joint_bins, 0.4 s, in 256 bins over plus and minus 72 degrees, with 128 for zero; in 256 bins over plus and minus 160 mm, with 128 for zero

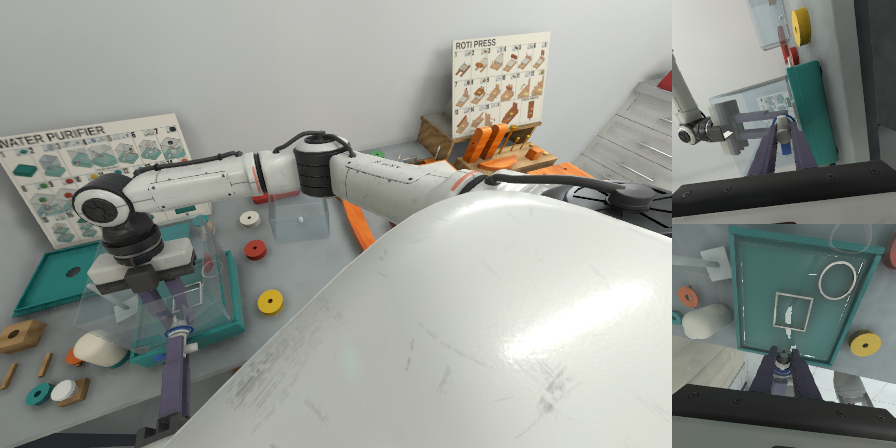R joints 74 12 -81 72 90 -86 -94, 465 13 92, -20 20 -96, -47 -88 -9, 25. L joints -22 21 -34 113 -116 -13 -157, 418 38 91, 89 -46 -1, 5 12 -99, 23. Torso joints 383. Base. Head -49 49. Camera 122 -59 569, 44 -50 -75, -75 -66 0

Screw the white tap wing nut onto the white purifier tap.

128 128 128 128 128 128 128 1 127 127 129 128 128 129 127 116 128 128 128 128 128 128
